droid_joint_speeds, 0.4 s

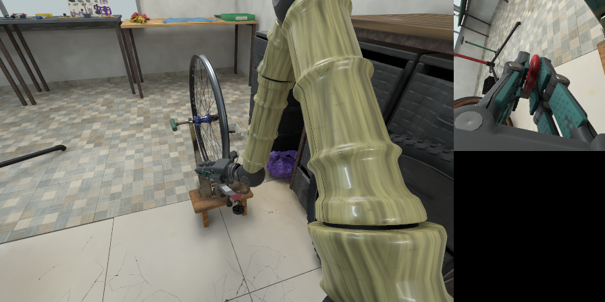R joints 136 21 -13 128 -46 62 78, 717 -318 486, 86 36 -37, -26 -32 -91, 12. Torso joints 176. Base. Head -33 36. Camera 124 -48 1040, 68 -44 -59, -54 -84 0

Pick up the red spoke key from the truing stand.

[0.40, 0.23, -0.36, -0.26, -1.53, -0.15, 1.07, 1.00, -0.001, 0.000, 0.000, 0.000, 0.00, 0.00]
